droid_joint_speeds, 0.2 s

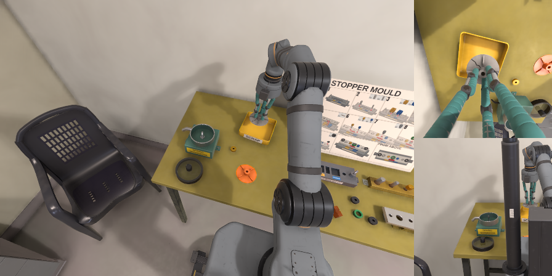R joints -6 -8 48 64 -23 82 -146, 665 130 957, -1 0 -100, -69 -73 1, 22. Torso joints 760. Base. Camera 11 190 1586, 58 18 -80, 29 -96 0

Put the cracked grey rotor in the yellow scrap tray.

[0.07, 0.01, 0.26, 0.10, 0.16, -0.45, 0.08, 1.00, 0.001, 0.000, 0.000, 0.00]
